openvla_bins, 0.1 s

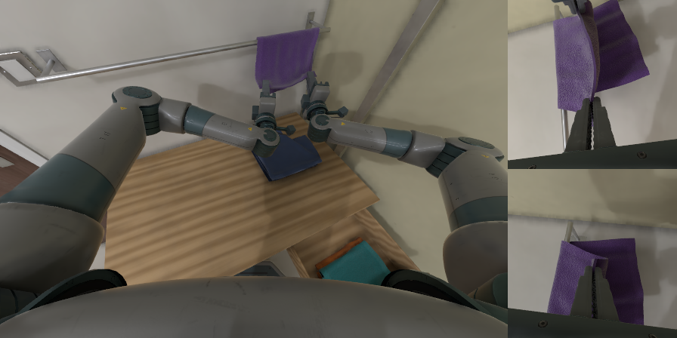R 217 -360 657, 3 -89 45, -5 45 89, 3. L 43 -308 622, 3 -89 46, -6 45 89, 4. Base. Head 0 54. Camera 1481, 0 -58 -82

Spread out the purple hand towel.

126 130 119 118 132 126 1 126 129 120 117 131 128 0 128 128 128 128 128
